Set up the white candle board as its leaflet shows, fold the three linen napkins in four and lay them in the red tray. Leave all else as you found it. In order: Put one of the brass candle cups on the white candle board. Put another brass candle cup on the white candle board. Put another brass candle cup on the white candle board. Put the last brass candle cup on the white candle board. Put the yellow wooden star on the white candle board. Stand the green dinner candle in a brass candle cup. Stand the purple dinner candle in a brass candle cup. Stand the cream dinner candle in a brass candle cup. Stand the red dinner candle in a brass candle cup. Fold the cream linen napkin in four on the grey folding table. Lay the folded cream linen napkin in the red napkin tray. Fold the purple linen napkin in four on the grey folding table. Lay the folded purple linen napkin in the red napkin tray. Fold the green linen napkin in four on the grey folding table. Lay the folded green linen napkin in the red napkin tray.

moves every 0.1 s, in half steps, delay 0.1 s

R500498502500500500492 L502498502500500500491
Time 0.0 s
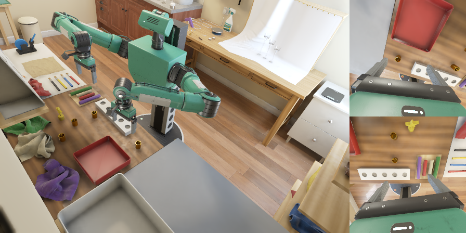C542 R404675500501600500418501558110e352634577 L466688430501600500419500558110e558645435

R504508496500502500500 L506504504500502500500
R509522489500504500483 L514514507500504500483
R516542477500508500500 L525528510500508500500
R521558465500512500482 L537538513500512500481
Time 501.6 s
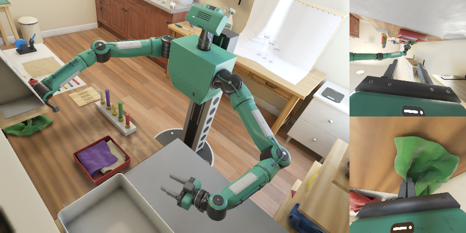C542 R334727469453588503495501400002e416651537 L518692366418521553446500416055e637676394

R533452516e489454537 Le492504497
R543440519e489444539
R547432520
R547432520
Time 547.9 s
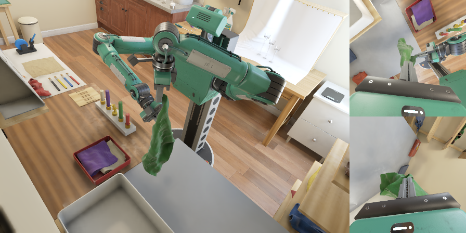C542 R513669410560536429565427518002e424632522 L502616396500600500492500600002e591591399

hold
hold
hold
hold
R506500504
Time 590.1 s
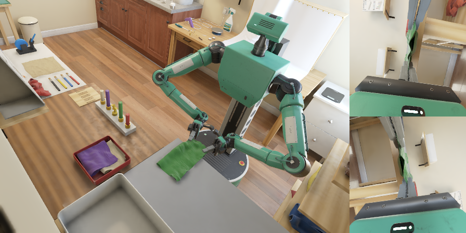C542 R553729452459500409500400500003e504692550 L572728436413500452500600500002e670687396

hold
R494490498502500500500 L494490498502500500500
R486480493502500498500e488476499 L488480493504500498500
R479470490504500494500 L481470489506500494500
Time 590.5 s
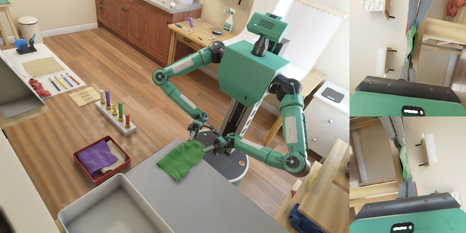C542 R552728452459501409500400499003e504691550 L571728436413500451500600500002e670687396

R473462486507500492500 L473460484507500492500e491462485
R471456484509500493500 L469456482507500492500e489458485
R469454484509500493500 L467454480507500492500e491456485
R469454484507500490500 L469454480509500491500
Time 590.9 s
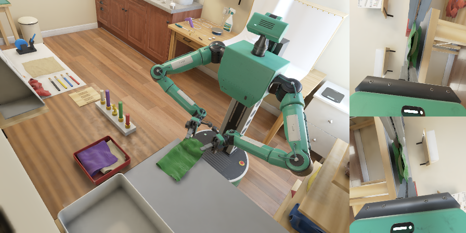C542 R546721449459507409495400495003e500683551 L566720432413507452505600505002e669680393

R469454484507500490500 L469454480509500491500
R469456486511500491500 L469454482511500491500
R469454488513500489500e483442509 L471454486513500489500
R471454490513500485500e483438511 L471454488513500485500
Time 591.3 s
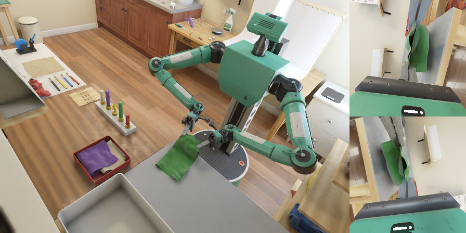C542 R539711445460516410487402488003e496673553 L559711427413517453512599512002e667671391

R473456490515500483500e485438513 L471454490515500483500
R471456492517500483500e489436511 L471454490517500483500
R471454492517500483500 L471454490517500481500
R473456490517498483500 L473456490517500481500
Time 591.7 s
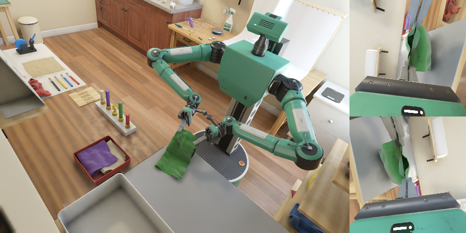C542 R531701442463533413474407475003e492655557 L551700424417534456526593525002e664656389

R473456490517500483500 L473454490519498483500e482436499
R473456492517500483500 L473454490519498483500
R473454492517500481500 L473454492517500481500
R475454492517500481500 L475454492517500481500
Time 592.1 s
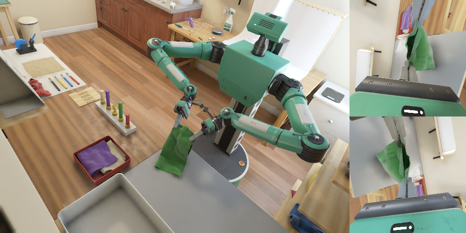C542 R526692439468547418464414465003e491644559 L545691422422549461536586536002e661645389

R476454494517500483500 L477452492517500481500
R480456497517500483500 L480454497517500483500
R484456499517500483500 L484454499517500483500
R488454501519500483500e512442499 L488456501517500481500
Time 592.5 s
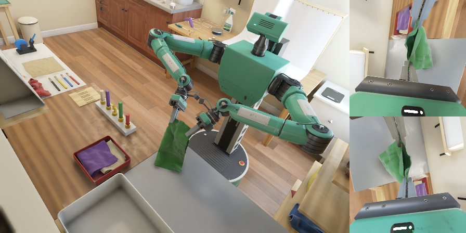C542 R520681438477563426451426453003e493628561 L539680420431566469549573547002e657632391

R492454503519500481500 L492454503519500481500
R496454506517500481500 L496454506519500483500e485464511
R496456506517500483500 L496454506517500483500
R495454508517500483500 L496454506517500483500
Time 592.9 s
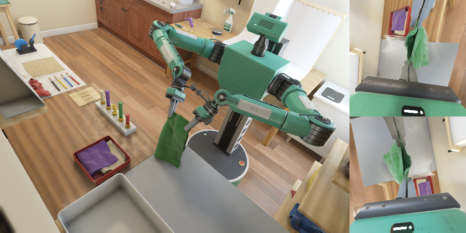C542 R518672438485574434443439445003e495620562 L537672421440577478557561555002e654625393

R496454506517500481500 L496454506517500481500
R496454506517500481500 L496454506517500481500
R496452506517500483500 L495452508517500483500
R496452506517500483500e509484481 L497452508517500483500
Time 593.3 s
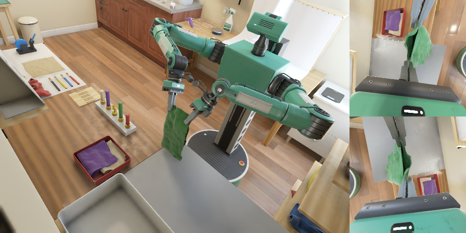C542 R516662439496583444436456438003e496616560 L536662422451587489565544562002e650620395

R496454506517500483500 L498454506517500483500
R498458506515500485500 L498458506515500485500e471480518
R498464506513500487500 L498464506513500487500e473484516
R500474504509500491500 L498472506509500491500
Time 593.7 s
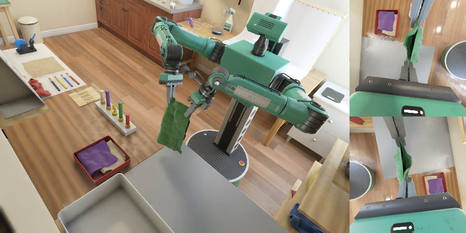C542 R515653440508589455431472433003e498613557 L535652423463593500569528567002e644616398

R500482502504500494500 L500482502504500494500
hold
R502496502 L502496502
hold
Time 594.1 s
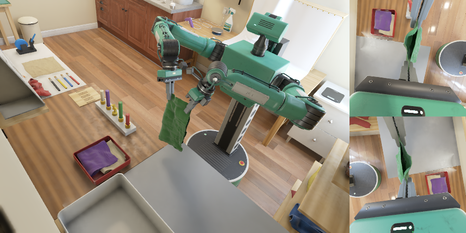C542 R515649440512591459430479432003e499612555 L534648423467594504571521568002e641614400

L502498502502500500500
hold
hold
hold
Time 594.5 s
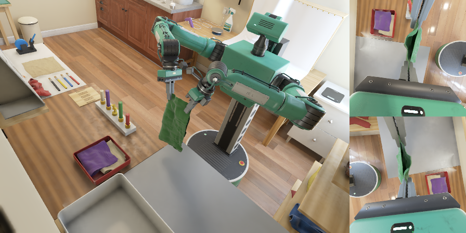C542 R515649440512590459430479432003e499612555 L534648423467594505571521568002e641614400

hold
hold
hold
hold
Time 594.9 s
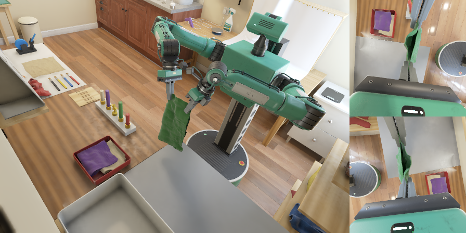C542 R515649440512590459430479432003e499612555 L534648423467594505571521568002e641614400

hold
hold
hold
hold
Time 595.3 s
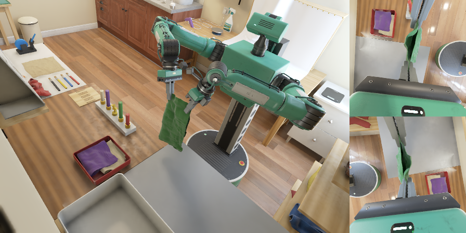C542 R515649440512590459430479432003e499612555 L534648423467594505571521568002e641614400

hold
hold
hold
B503497500
B511492500
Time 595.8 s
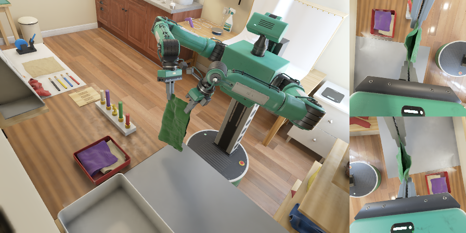C542 R515649440512590459430479432003e499612555 L534648423467594505571521568002e641614400

B521485500
B530477500
B537471499
B543467499
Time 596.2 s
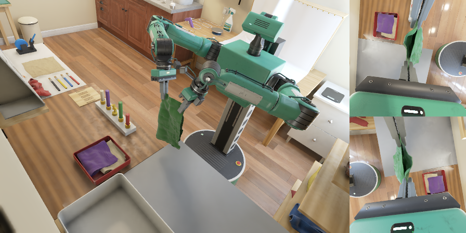C542 R505648439512591459430479432003e488612553 L524648422467594505570521568002e631615399

R502496506500500500500 B547464499
B549462500
R502498502 B549463500
B548464499
